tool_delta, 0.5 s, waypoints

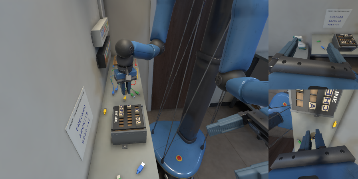R -56 412 545, -5 100 2, -92 -3 -38, 17. L 173 260 146, -90 42 -6, 1 16 99, 94. Base. Camera 552, -2 59 80, 100 3 0

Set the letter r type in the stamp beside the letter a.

R593520498505495537496 L500500500 B500500500
